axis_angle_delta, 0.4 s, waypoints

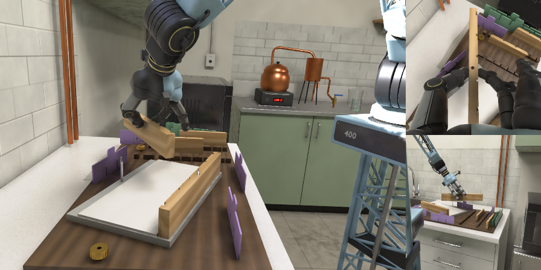R 673 -265 160, 0 -61 -79, -100 -5 4, 13, tips 0 -20 175, 30 99 175, 0 17 178, -30 99 175. Camera 865 461 331, -42 -87 -26, -90 42 6

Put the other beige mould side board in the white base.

position: 4.6 4.1 -0.1; rotation: 0.00 0.00 -1.00 25.1; gripper: 0.0; thumb: 0.0 2.2 -1.1; index: 0.0 0.0 0.0; middle: 0.0 -3.7 -2.0; ring: 0.0 0.0 0.0
